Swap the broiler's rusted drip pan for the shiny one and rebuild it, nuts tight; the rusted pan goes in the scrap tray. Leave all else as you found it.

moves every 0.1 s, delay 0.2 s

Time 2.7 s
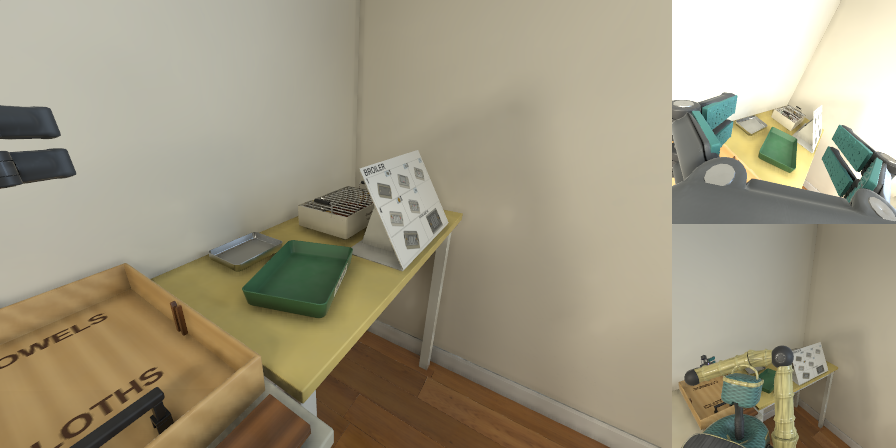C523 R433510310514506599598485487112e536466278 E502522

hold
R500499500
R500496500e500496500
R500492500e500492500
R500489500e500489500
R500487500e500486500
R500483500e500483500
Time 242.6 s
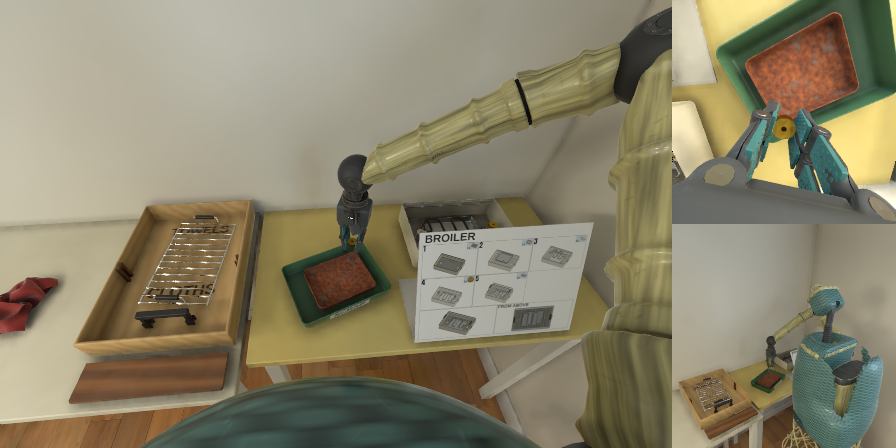C547 R517657382500600500403500526024e608532350 E496547

R547489524501484499500
R546489524501483499500
R546489524500483500500
R546489525500484500500
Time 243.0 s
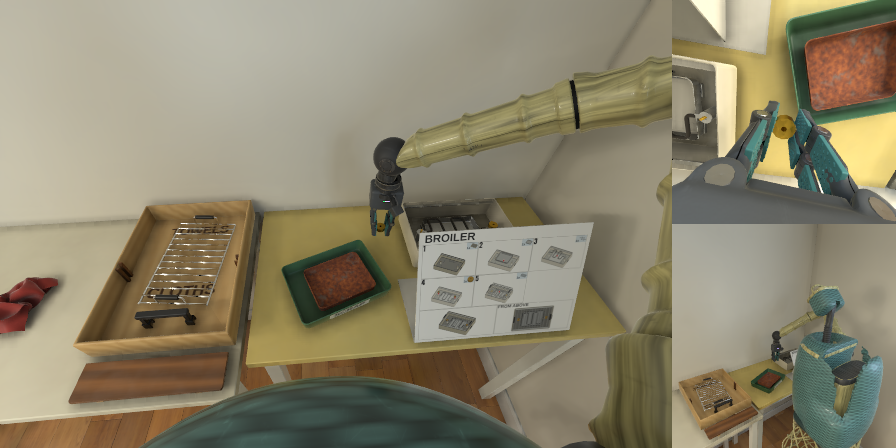C547 R537653393500600500400500502024e625534342 E496547

R546489525500484500500
R546494524500483499500
R544502523501484499500
R533519517501488499500
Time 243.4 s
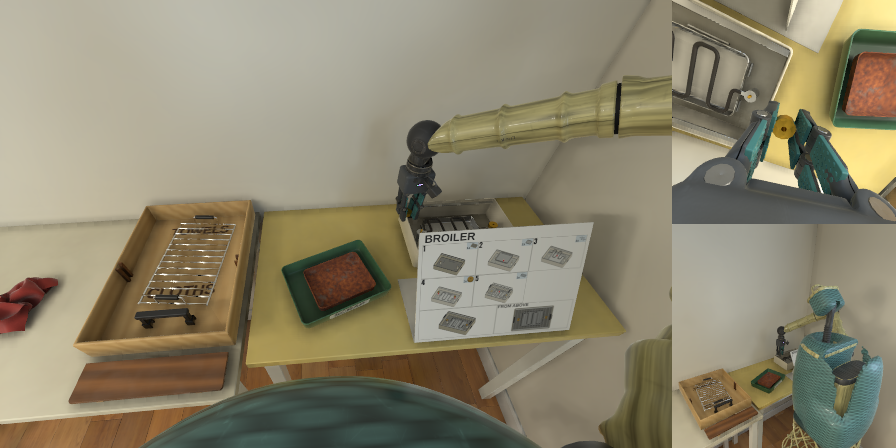C547 R557648404499600499403499477024e638537334 E496547

R519533510500493500500
R508534505500497500500
R501525502
R499512499
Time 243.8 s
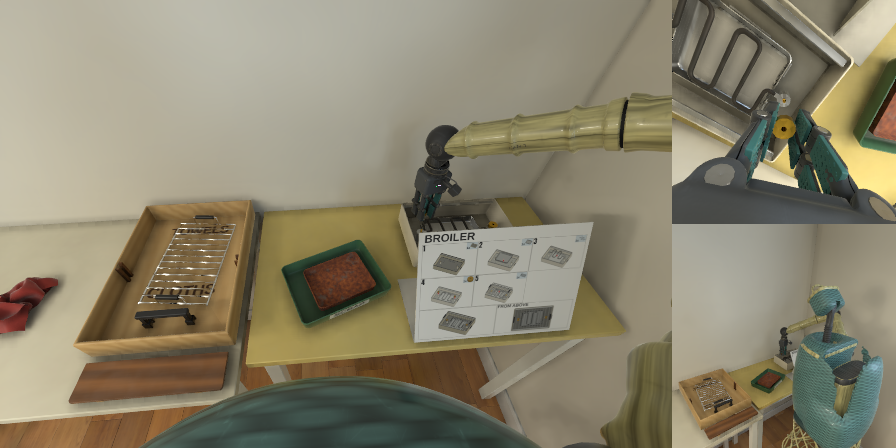C547 R570658410500600499407499462024e643544332 E496547

hold
hold
hold
hold
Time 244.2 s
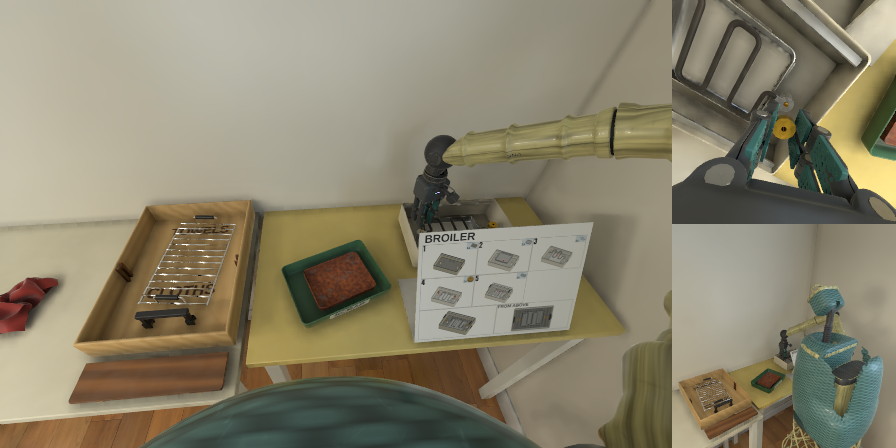C547 R570663410500600500408499462025e642547333 E496547

hold
hold
hold
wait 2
R498500499
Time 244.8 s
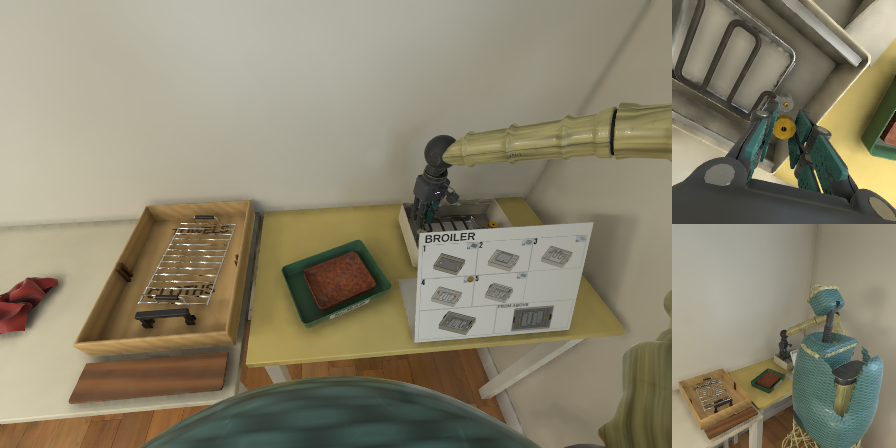C547 R570663410500600500408499462025e642547333 E496547

hold
R499499500
hold
R500500499
R503503492
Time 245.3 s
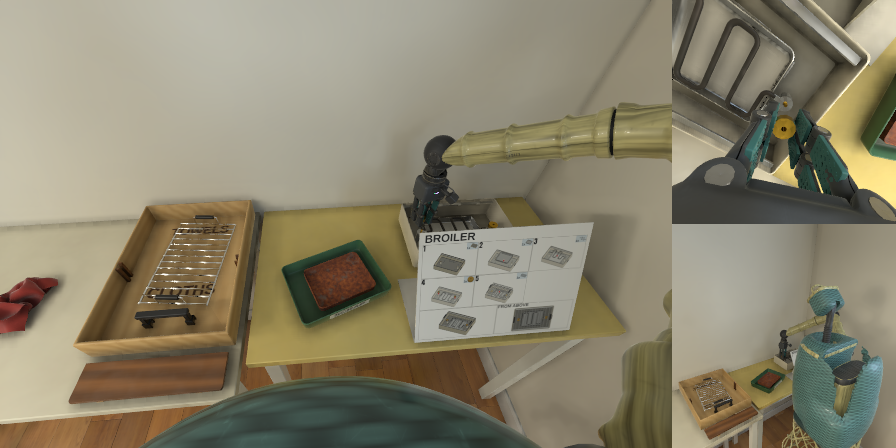C547 R570663410500600500408499462025e642547333 E496547

R506506487501500499500
R505510490
R501513495
R499510499
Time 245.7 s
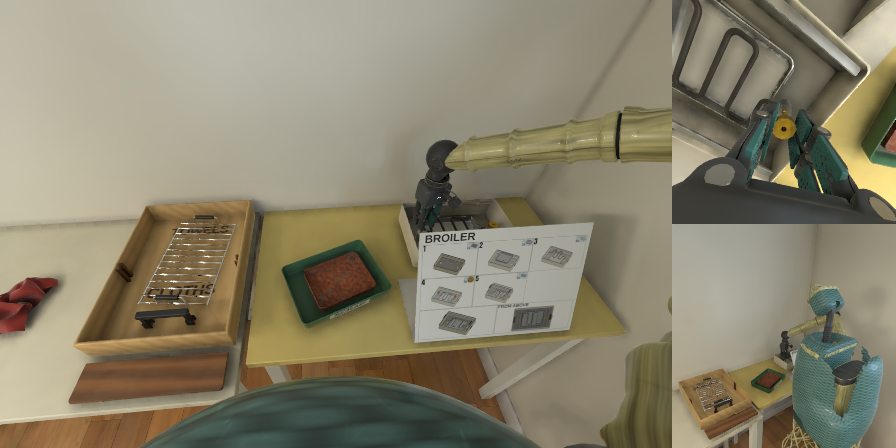C547 R572665407500600501408500462025e644547332 E496547

hold
hold
hold
hold
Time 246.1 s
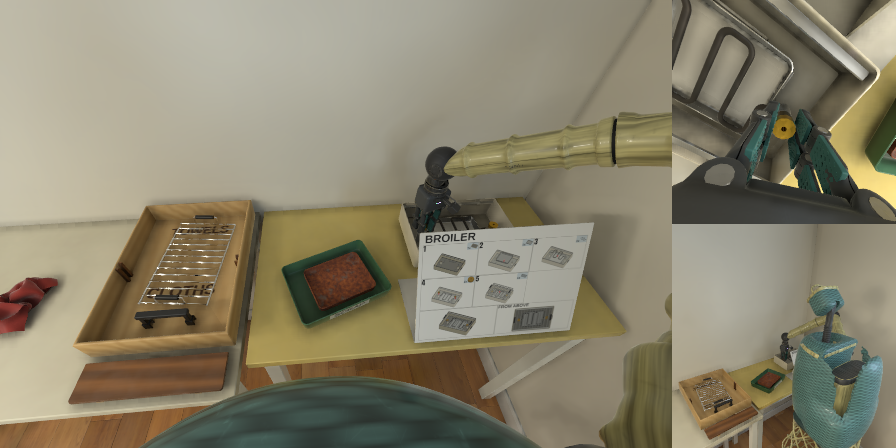C547 R572668406500600500408501462025e644548332 E496547

hold
R500502500
R500503500
R499504500
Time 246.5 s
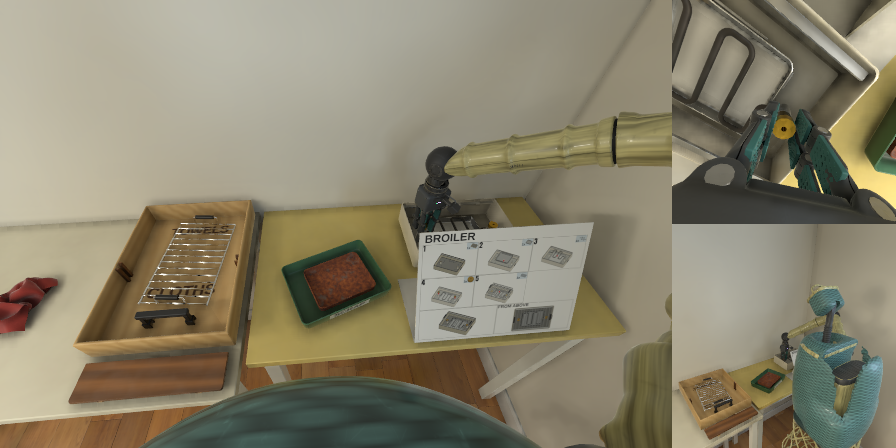C547 R572668406500600500408500462025e644548332 E496547

R499504500
R500505499
R500505499
R500505499
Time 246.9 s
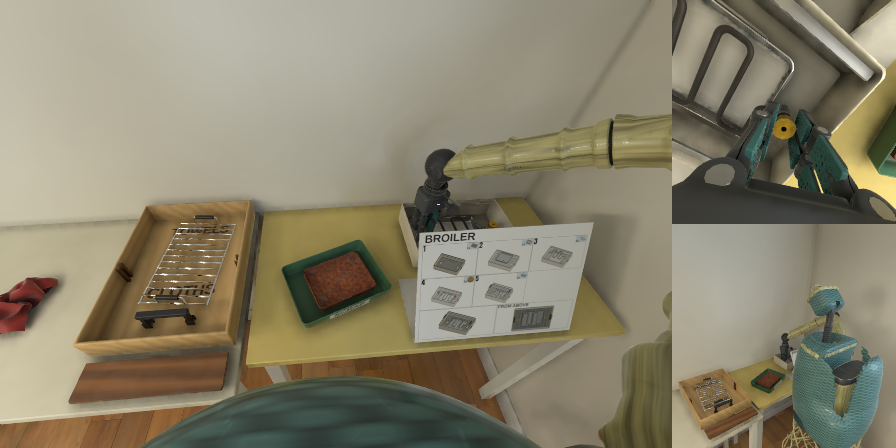C547 R572670406500600500408500462025e643549333 E496547

R499504499
hold
R500503499
hold
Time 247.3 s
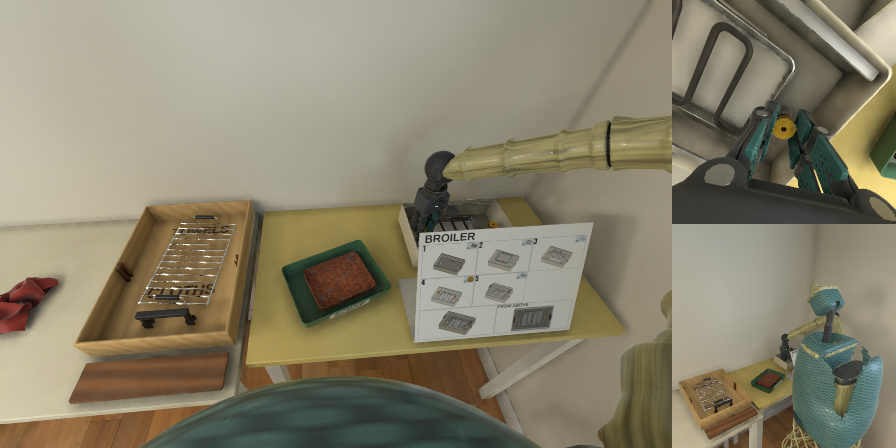C547 R572671407500600501408500462025e643550333 E496547

hold
R500503499499517500500
R500504499500536500500
R500504499500546499500
R500504499500550499500
R500504499500551500500
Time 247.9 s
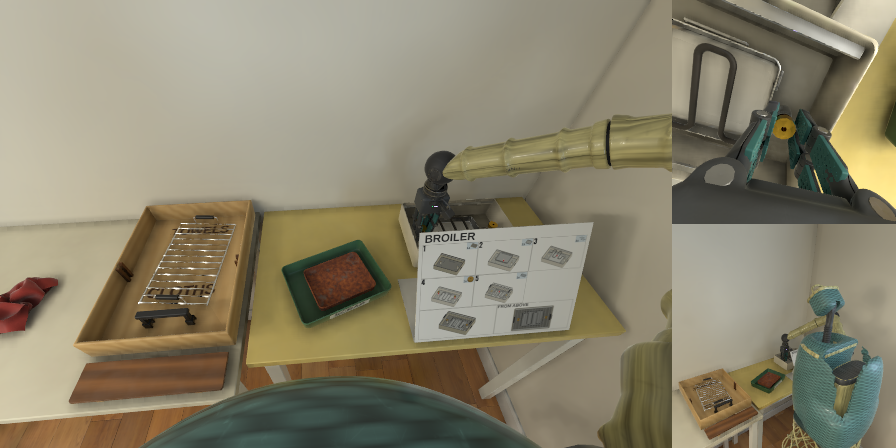C547 R572672407500600501400500495025e643549334 E496547

R500504499500551500500
R500504499499552500500
R500503499499552500500
R500503499500552499500
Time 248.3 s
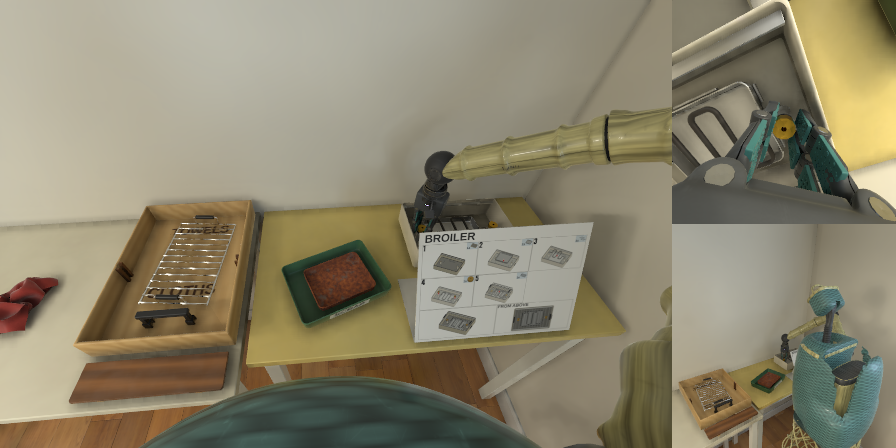C547 R572672407500600501424500565025e641547335 E496547

R500503499500552499500
R500503499500551500500
R500503499500552500500
R500503499500552500500e489490505
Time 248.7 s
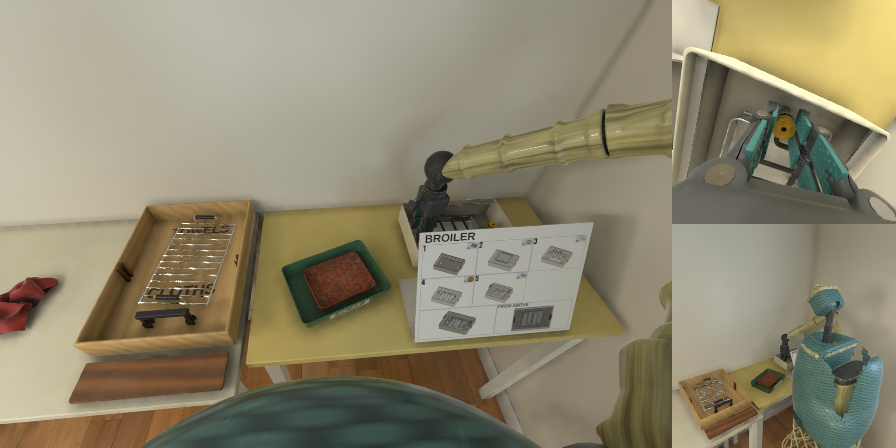C547 R572672407500600501490499599024e638543336 E496547

R500503499500553499500
R500503499500554499500
R500503499500555500500
R500503499500554500500
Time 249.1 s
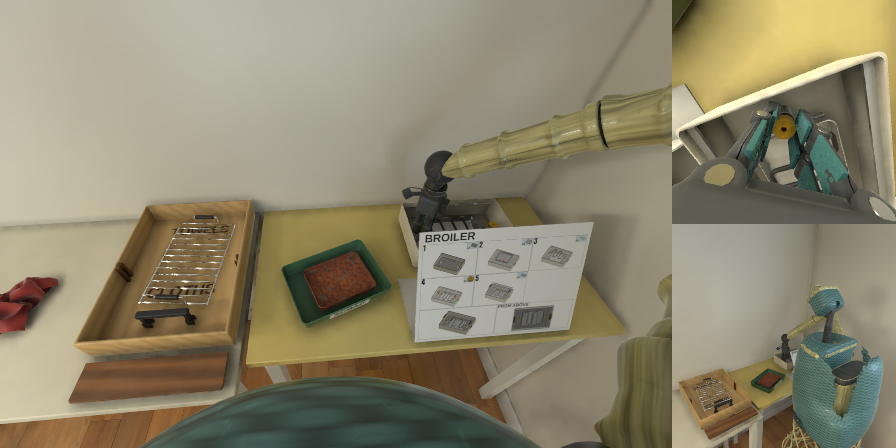C547 R572671407500600501563499578024e635539337 E496547

R500503499500554500500
R500503499500554500500e483486506
R499503499499555499500
R499503499499555499500
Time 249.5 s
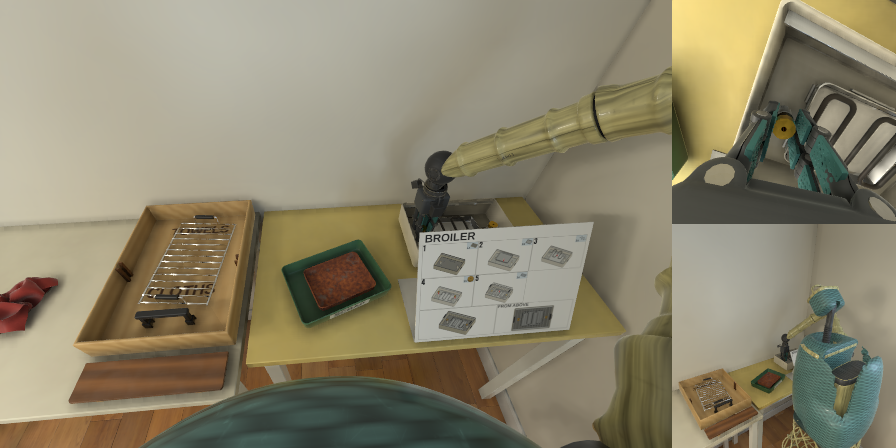C547 R572672407500600501598500519024e630534338 E496547

R499503499500554500500
R500503499500554500500
R500503499500554499500
R499503499500555499500e468482509
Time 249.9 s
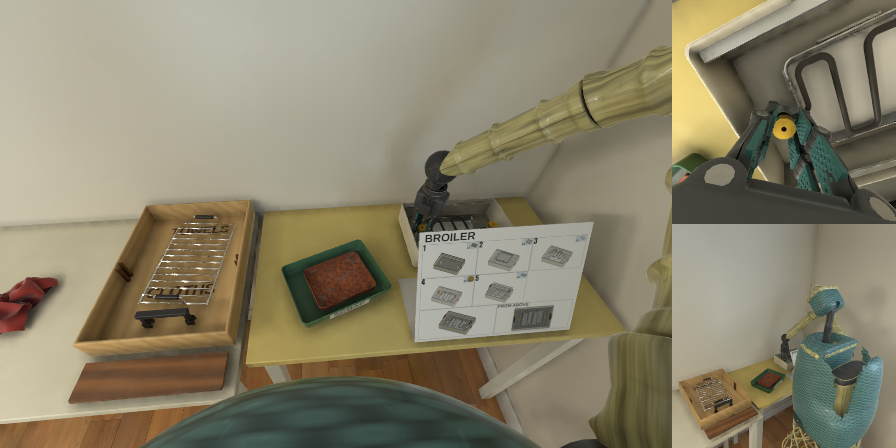C547 R572671407500600500582500443024e622527341 E496547

R499503499500555499500
R499503499500552499500
R499503499500547499500
R499503499500535500500
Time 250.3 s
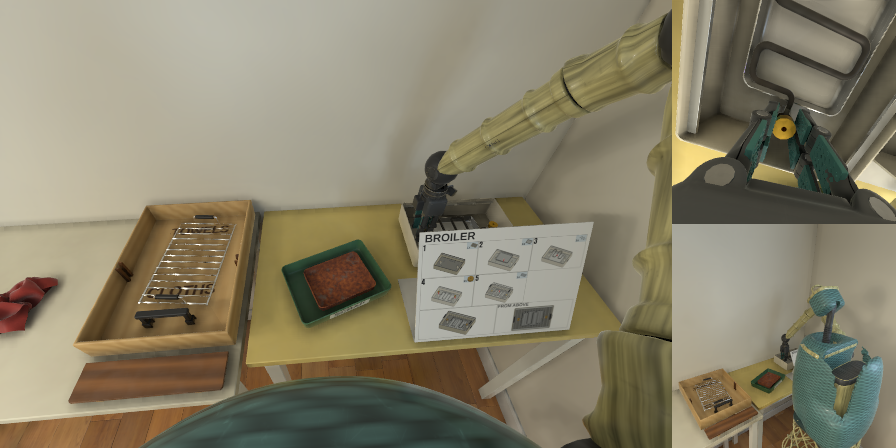C547 R572672407500600501506501400024e611520343 E496547

R499503499500517500500
hold
hold
R500500500
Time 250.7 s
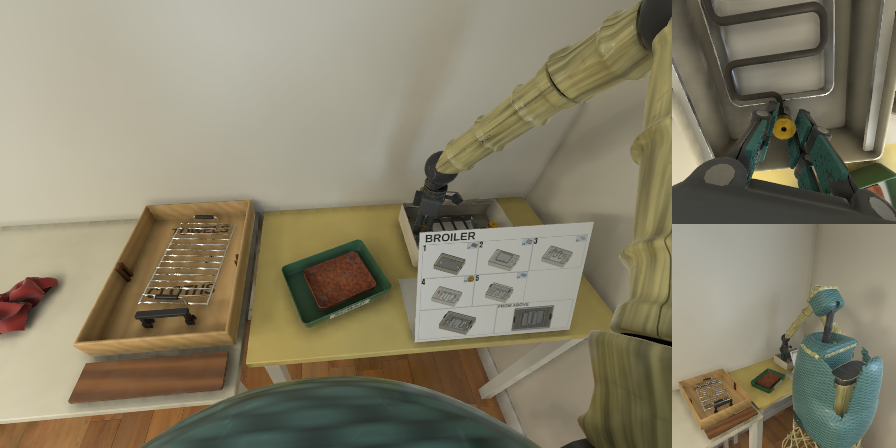C547 R572672407500600501466501406024e603516345 E496547

hold
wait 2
R499501500500483500510
R499503499499465500509
R499503499499455500500
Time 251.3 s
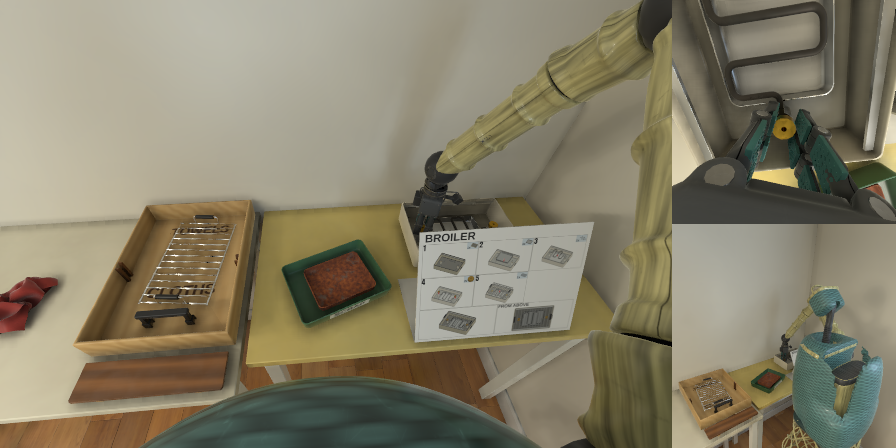C547 R572672406500600501466501406024e603515345 E496547

R500502500500451500500
R499500500500448500500
R499499499500448500500e525516494
R500499500500448501500
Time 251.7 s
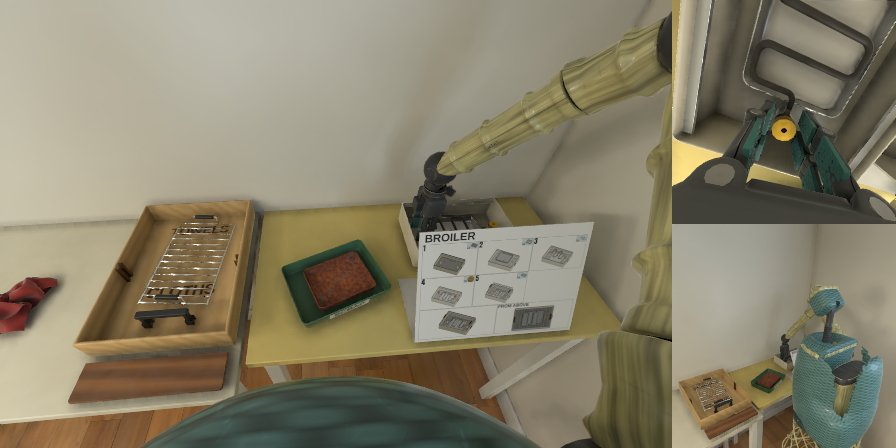C547 R572673406501600500527500404034e613522343 E496547

R500500500500448501500
R500501499500449500500e518515495
R499501500500449500500
R499501500500448501500
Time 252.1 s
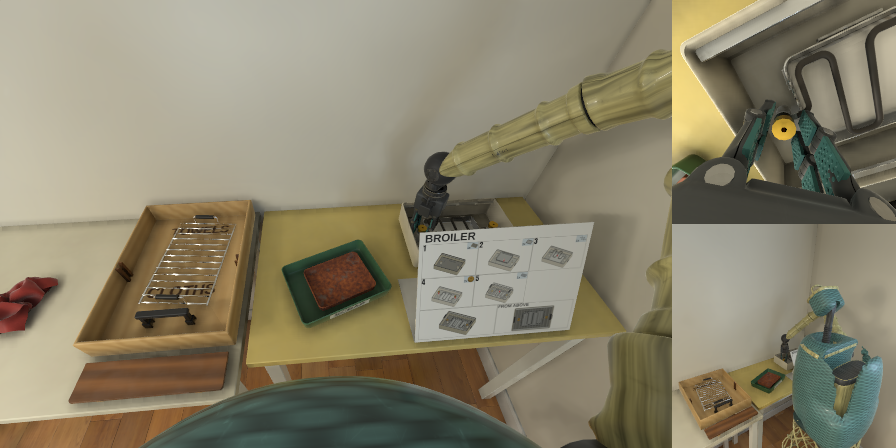C547 R572672406500600500587500451034e624529340 E496547

R500501500499448501500
R500500500500448500500
R499500500500448500500e509510497
R499501500500448501500
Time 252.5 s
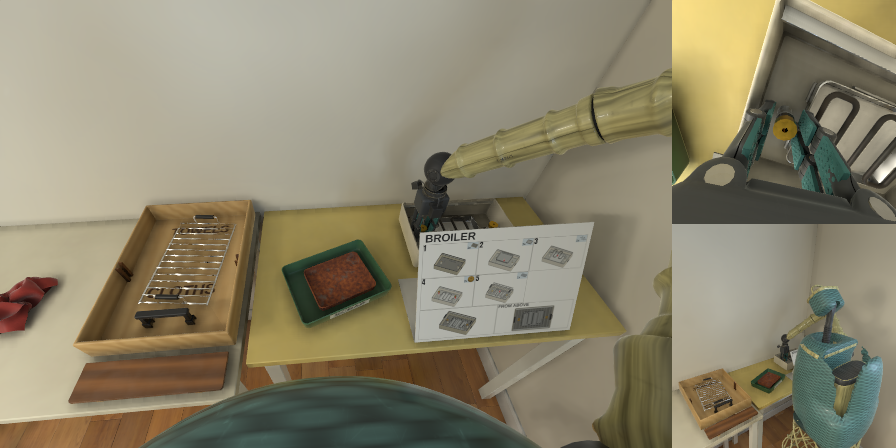C547 R572672406501600500597500525034e631536338 E496547

R498501500500448501500
R500501500500448500500
R500501500499448500500
R499500500499449501500
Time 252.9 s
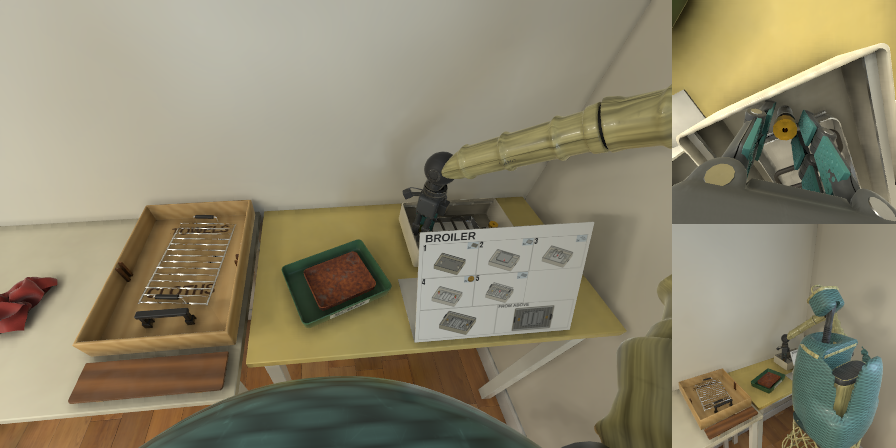C547 R572672406501600501551499586034e636540337 E496547

R499499500500448501500
R499499499500448501500
R500500499500448500500
R499500500500448500500
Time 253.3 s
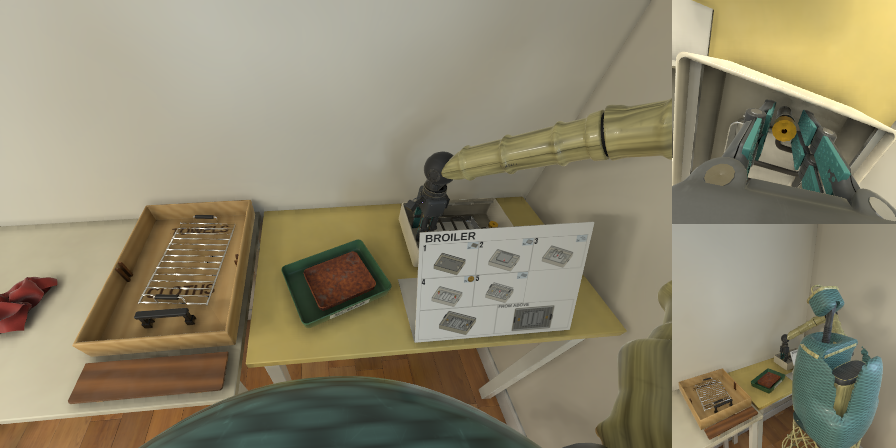C547 R572672406500600500486500599034e639544335 E496547

R499500500500448500500
R500500501500448500500
R500501501500449500500
R500501500500453501500
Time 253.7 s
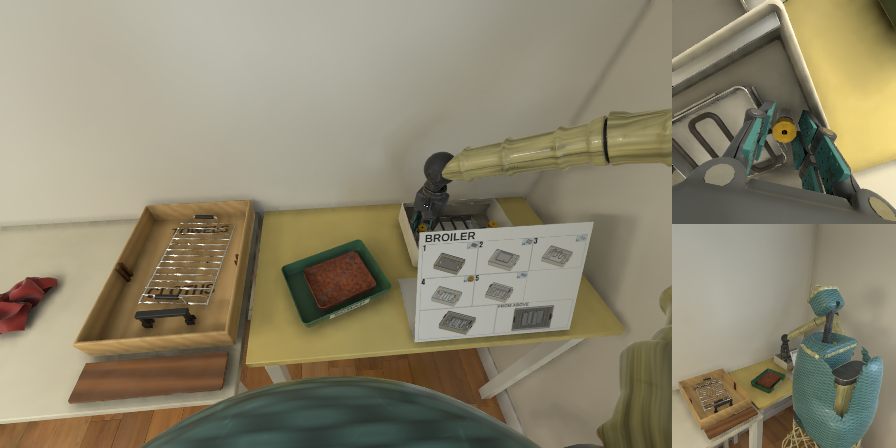C547 R572672406501600500415500553034e641548335 E496547

R499501500500462501487
R499501500500493500500
R499500500500526500500e494491503
R499500499500545500500e485479507
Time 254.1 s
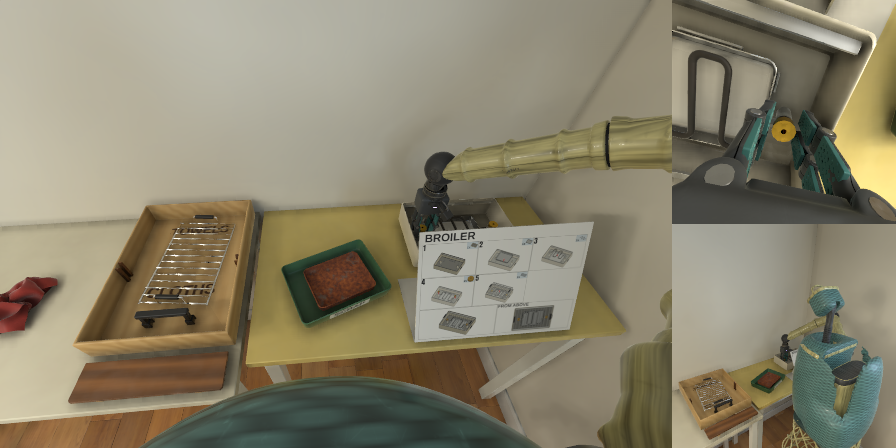C547 R572672406500600501401500487032e643550334 E496547

R499500498499552500500
R499501498499554500494
R499501499500554500500e490488504
R500501499500553500500
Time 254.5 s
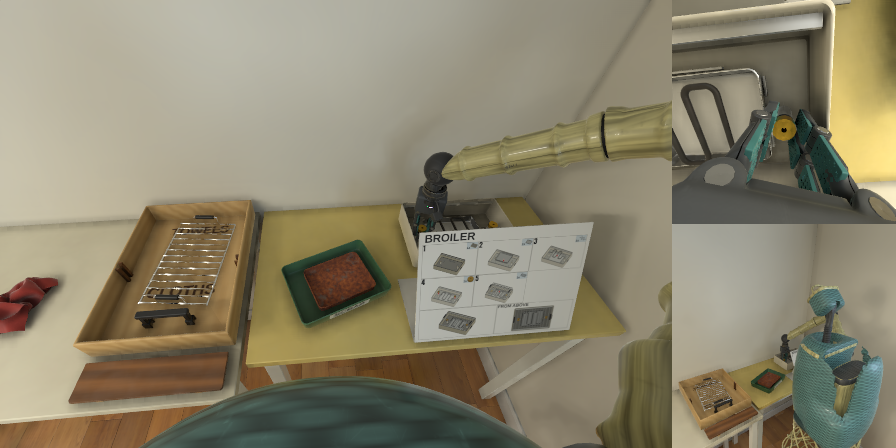C547 R572672407500600501408500539025e639544336 E496547

R499501499499553500500
R499501499500554500500
R499501499500553500500
R499501499500553500500
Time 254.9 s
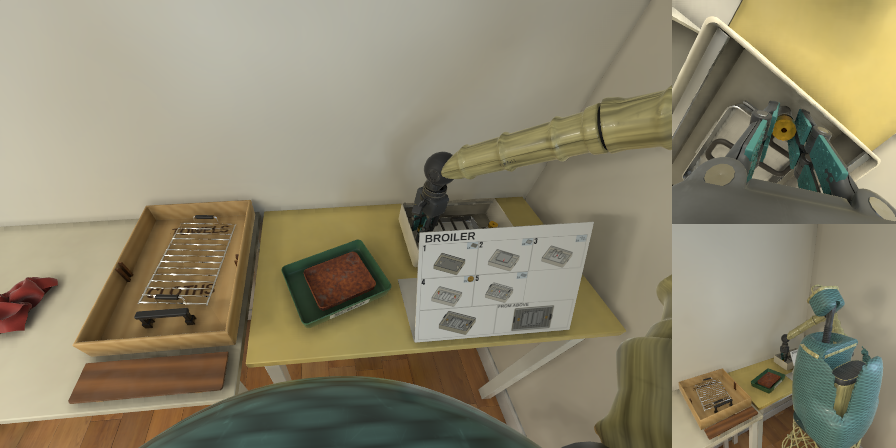C547 R572672407500600500463500593024e635540337 E496547

R499501499500553500500e486486505
R499501499500553500500
R499501499500555500500
R500501499500554500500
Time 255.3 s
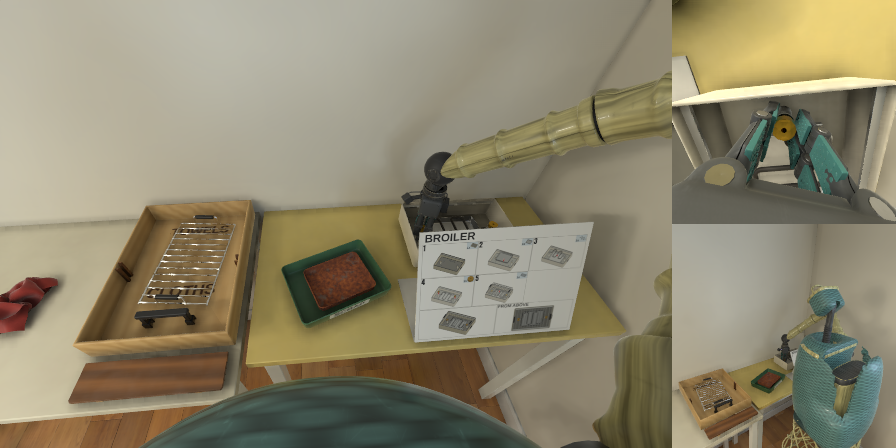C547 R572672407500600501539499592025e630535339 E496547

R500501499499550500500e490492503
R500501499499548500500
R499501499500551500500
R499501499500554499500
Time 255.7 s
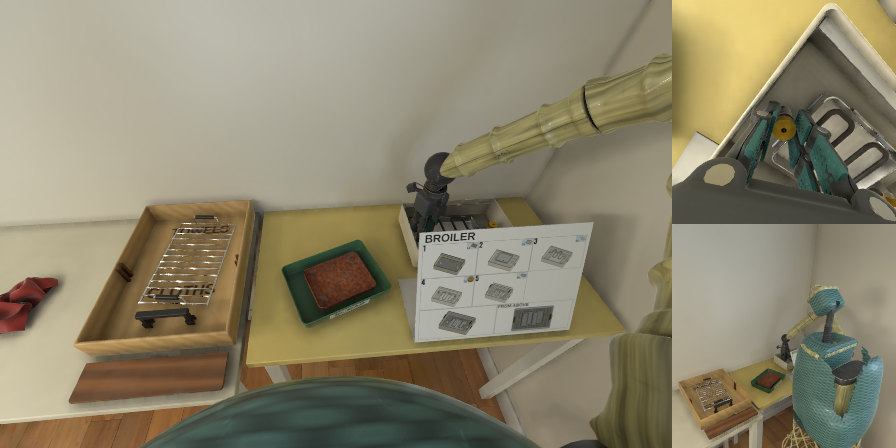C547 R572672407500600501592500538024e625529340 E496547

R499501499500555499500
R499501499500555500500e472484507
R499501499500555500500
R499501499499555500500
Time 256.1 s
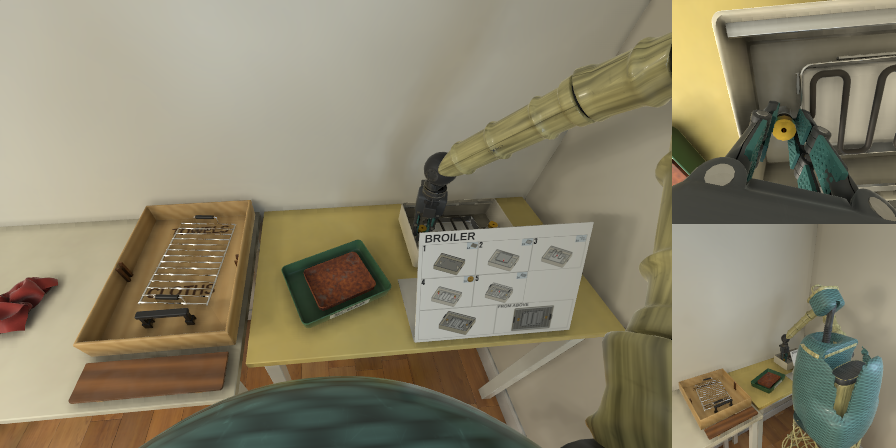C547 R572672407500600501592500462024e616523342 E496547

R499501499499556500500e465485507
R499501499500555499500
R499501499500555499500
R499501499500554499500
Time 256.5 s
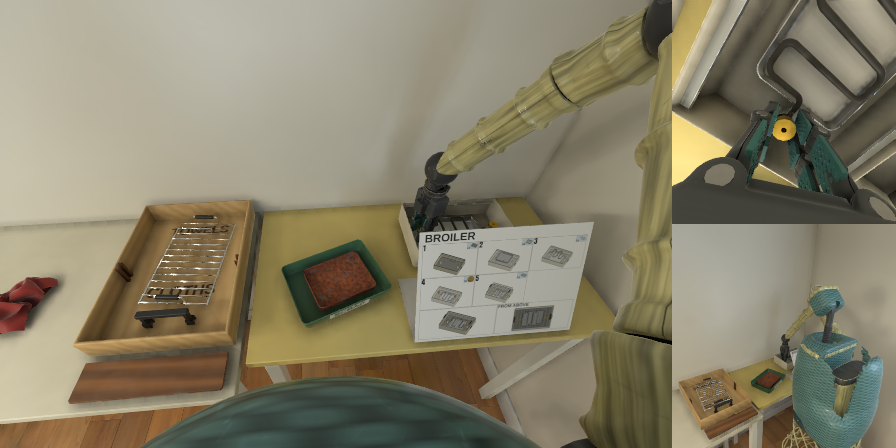C547 R572672406499600500535500406024e603516345 E496547

R499501499500550499500e481495504
R499501499500542500500
R500501499499525500500
hold
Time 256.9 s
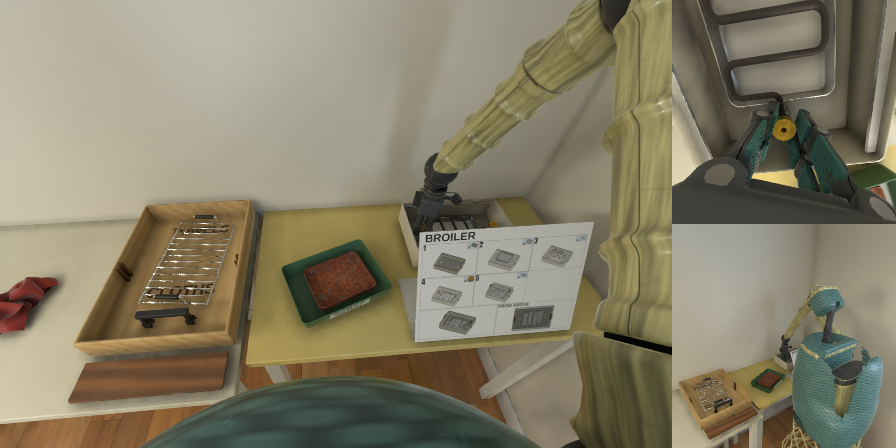C547 R572672406501600501458501409024e591512347 E496547

hold
R500500500500500500500
hold
hold
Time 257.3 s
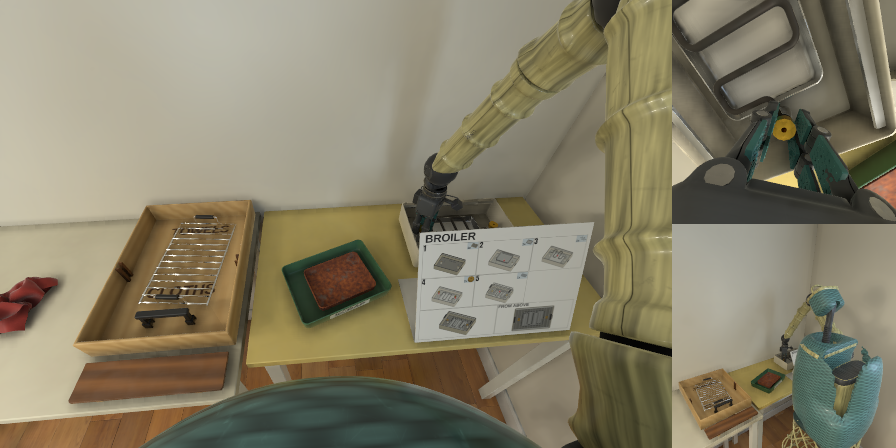C547 R572672406501600500439501421024e589511348 E496547

hold
hold
R500500499500482500510
R500501499500464500509
R500501499499453501500
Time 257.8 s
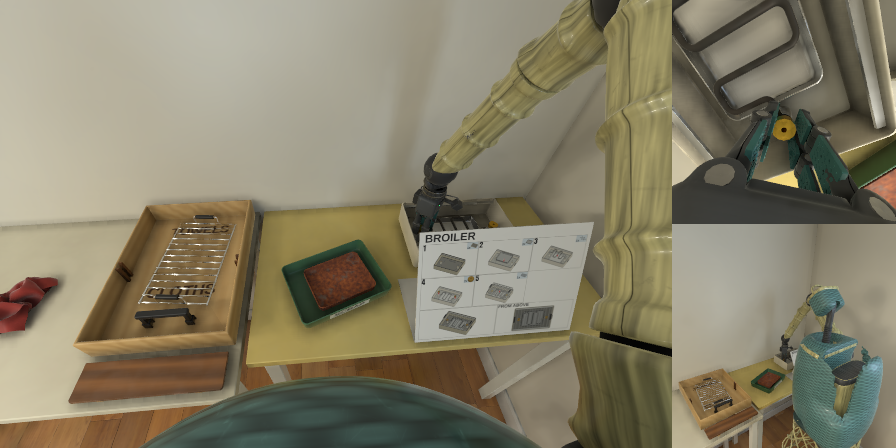C547 R572672406501600500442501419025e588511348 E496547

R500501500499449501500
R500500500500448500500
R499500500500447500500e529513494
R498499500500447500500
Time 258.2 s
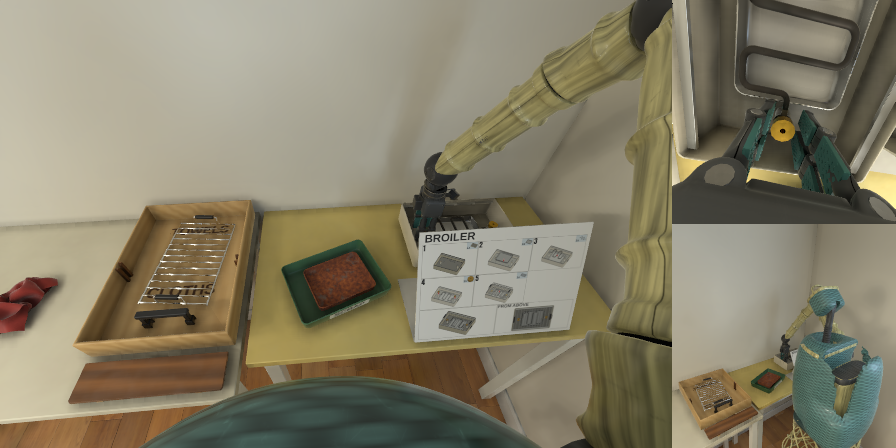C547 R572673406500600500509500400033e601516346 E496547

R499499499500448501500
R500500499500448501500
R501501500500447500500e525517494
R500501501500447500500
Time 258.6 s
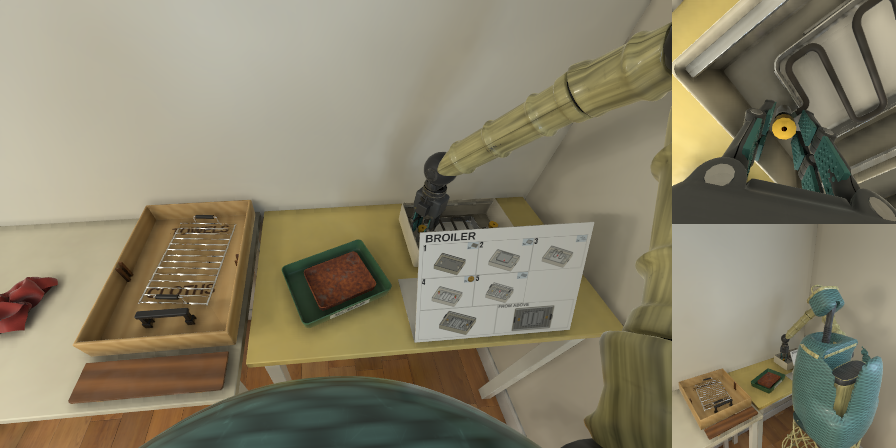C547 R572672406500600500577500436033e615522343 E496547

R499501501500447501500
R499501500500447501500e519516495
R500501500500447500500
R499501500499448500500
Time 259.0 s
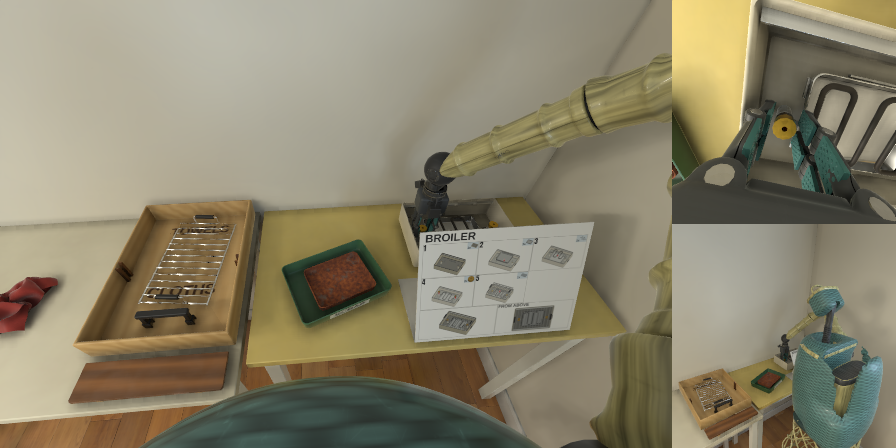C547 R572672406501600500599499510033e625530340 E496547

R498501501500447501500
R499501501500447501500
R500501500500447501500
R500501500499447500500
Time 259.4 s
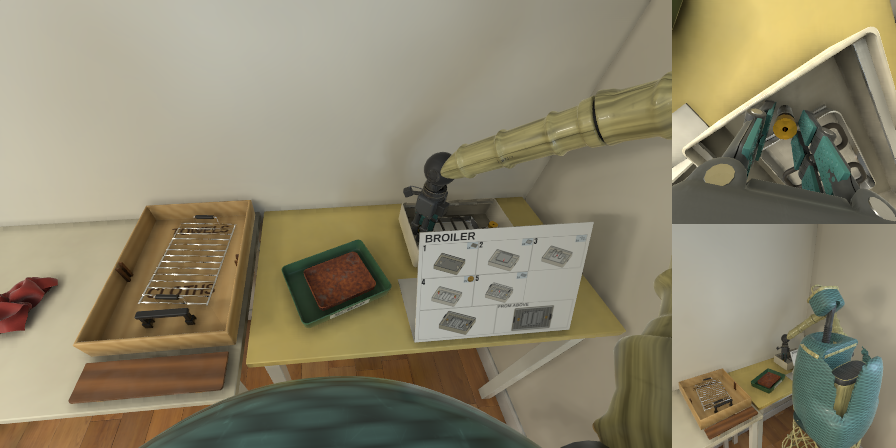C547 R572672406501600500563499578033e632536338 E496547

R499501500500447500500
R499500500500448501500
R499500499500447501500e507508497
R500499499500447500500
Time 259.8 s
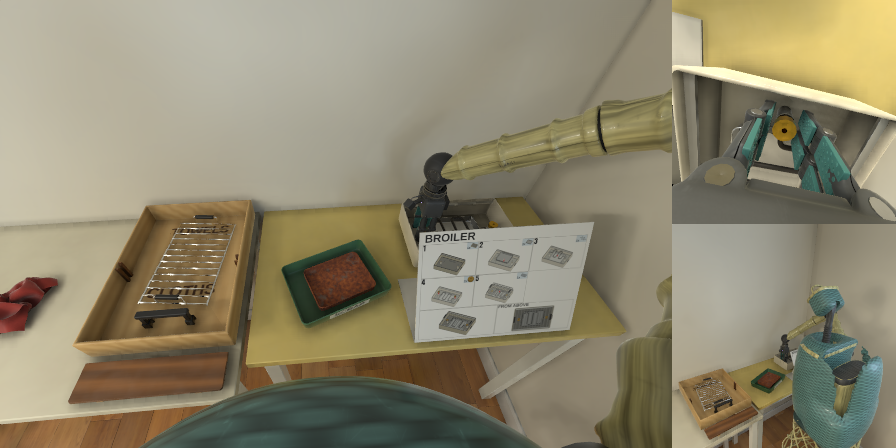C547 R572673406501600500489500599033e636541336 E496547

R499500500500447500500
R499500500499448500500
R499500502500448500500
R500502503500451500500
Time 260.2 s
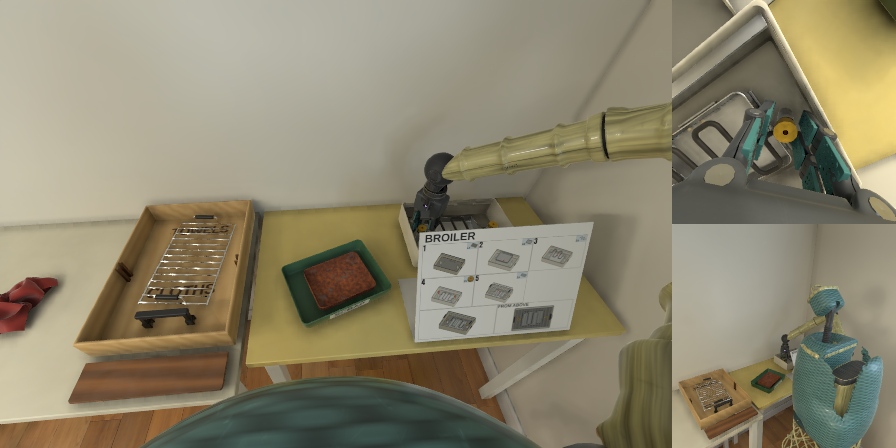C547 R572672406500600500422500562034e639545336 E496547

R500502501500461500487
R500502500500492501500
R499502500500526501500
R500502499500545500500
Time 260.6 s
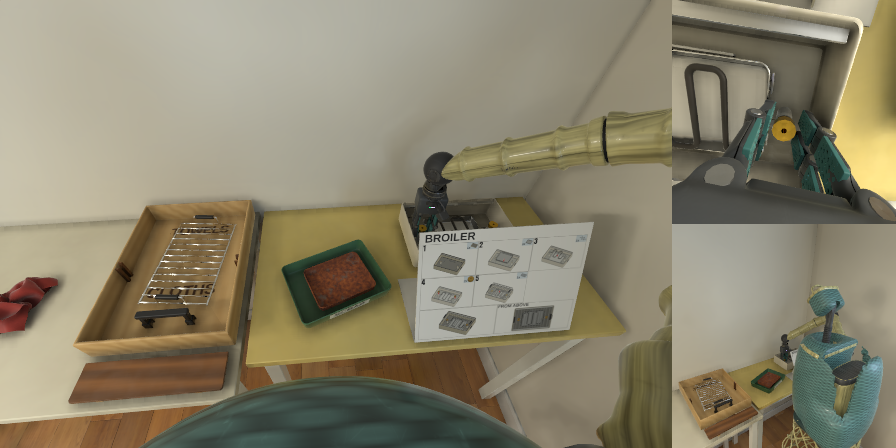C547 R572672407501600500400501506029e641547335 E496547

R500502499500552500500
R500502499500553500500
R500502499500553500500
R500502499500554500500
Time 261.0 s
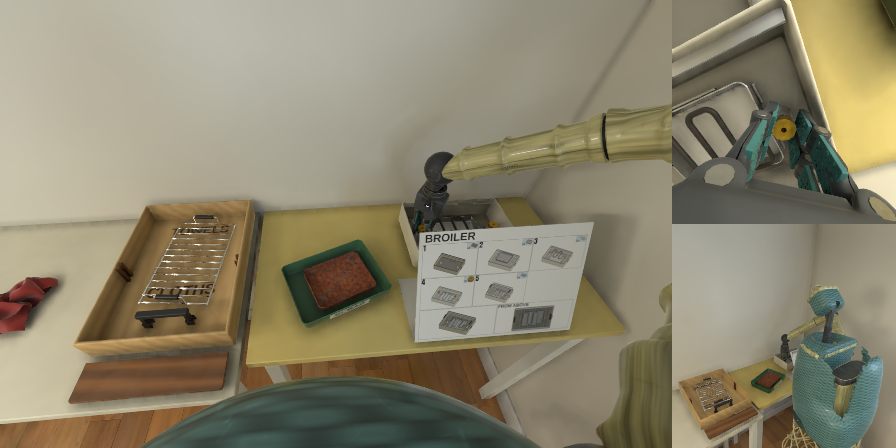C547 R572672407500600501423500564024e640546335 E496547

R500502499500554500500
R500502499500554500500
R500502499500554500500e488487505
R500502499500554499500
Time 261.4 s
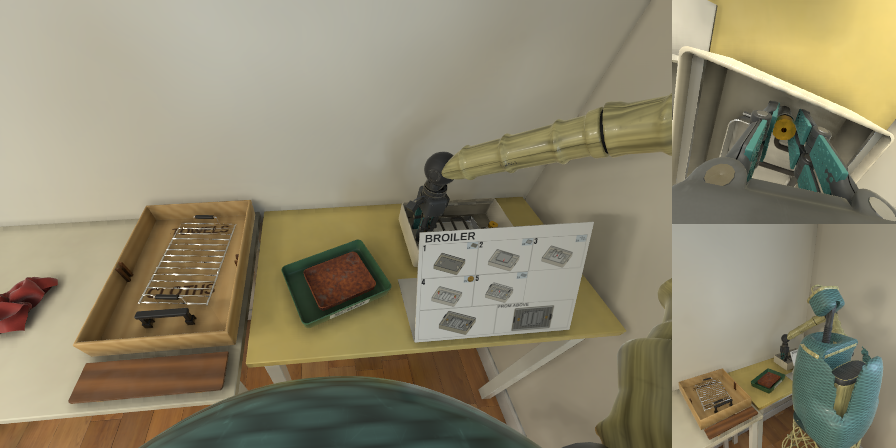C547 R572672407500600501491499600024e637542336 E496547

R500502499500554499500
R500502499499553500500
R500502498500553500500
R500502498500554500500
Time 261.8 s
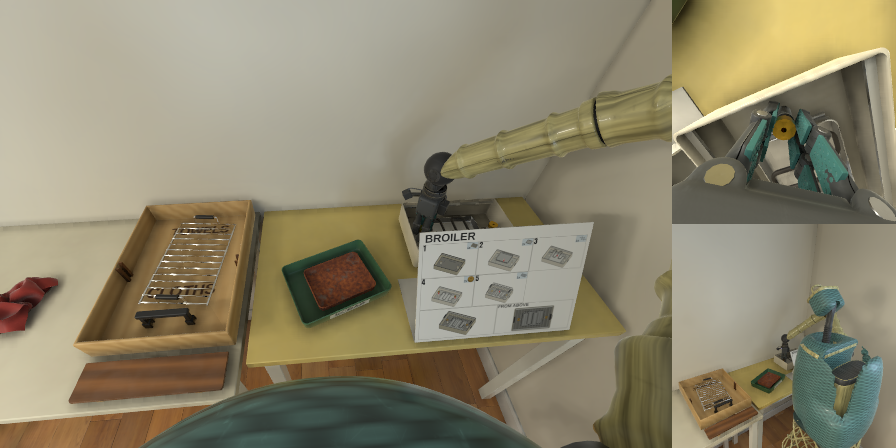C547 R572672407501600501564499577025e632537338 E496547

R500502498500555500500
R500502498500555500500
R500502498499556499500e478484507
R500502499499556499500
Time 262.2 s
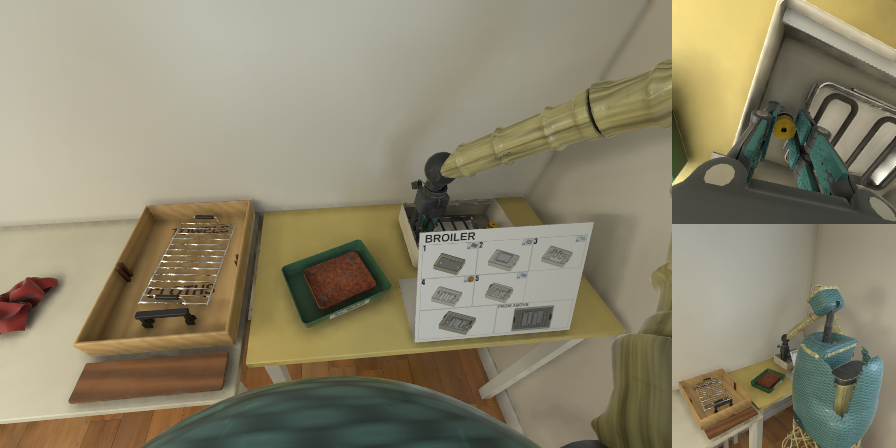C547 R572672407500600501600500508024e627532339 E496547

R499502499499557500500
R500502499500556500500e471482508
R500502498500556500500
R499502499499557499500
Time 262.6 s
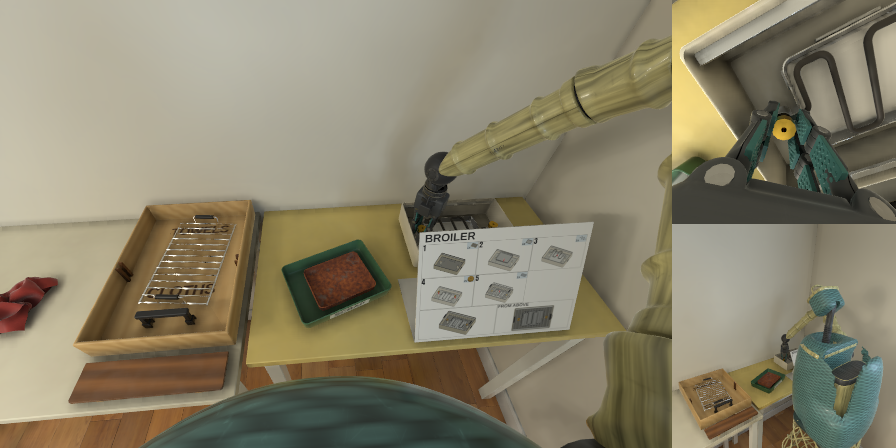C547 R572672407500600501574500433024e618525342 E496547

R499502499499556499500
R499502499500556499500
R500502499500556499500
R500502499500554499500
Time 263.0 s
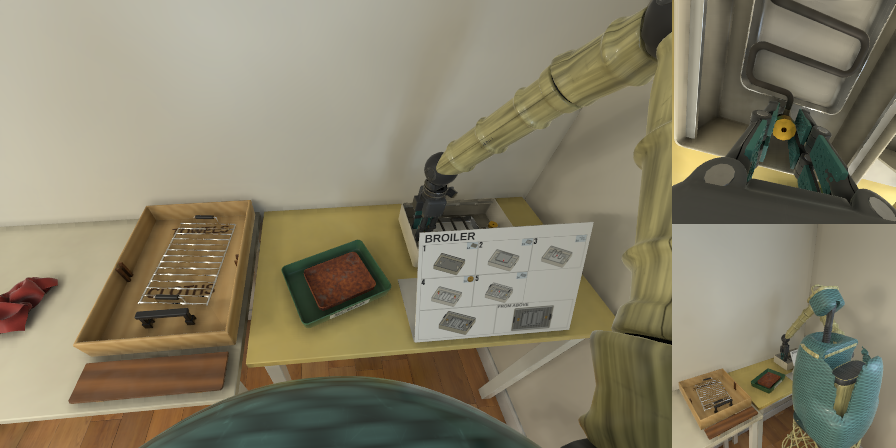C547 R572673407500600500511500401024e605518345 E496547

R500502499500549499500
R500502499499538500500
R500502499500520500500
hold
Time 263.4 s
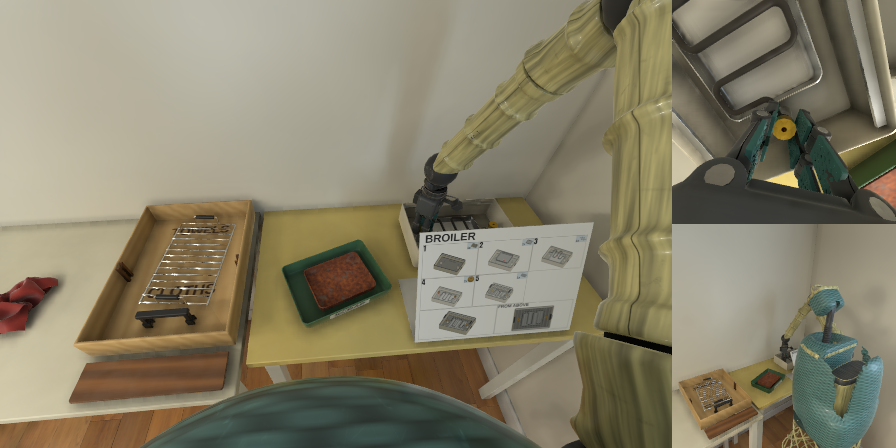C547 R572673407501600501433501426024e592512347 E496547

hold
R500500500500500500500
hold
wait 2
R500501499499482500510
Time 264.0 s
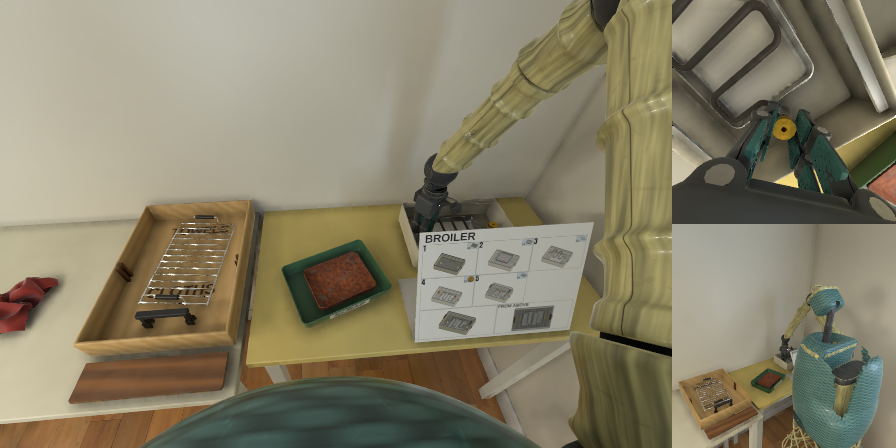C547 R572673406500600501425501433024e588511348 E496547

R499502499499463500509
R500502499500453500500
R500502500500448501500
R499502501500445501500
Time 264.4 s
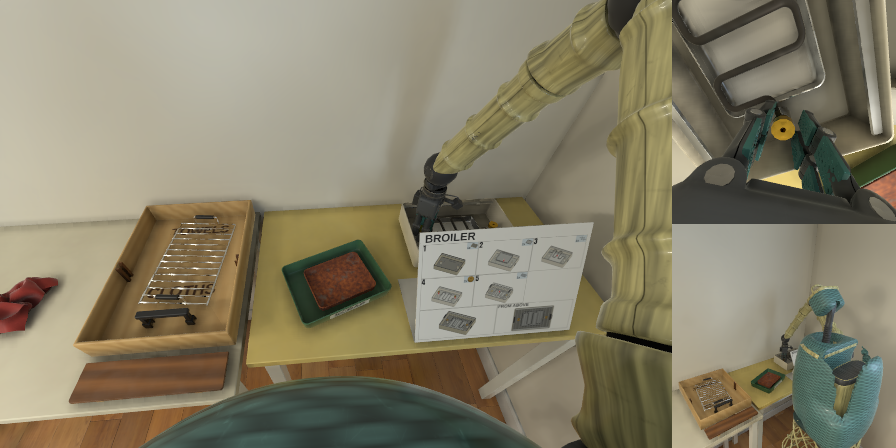C547 R572673406501600500445500416033e594513347 E496547

R500501500500445500500e534516494
R500499499500445500500
R499499499499446501500e530517493
R499500500499446501500
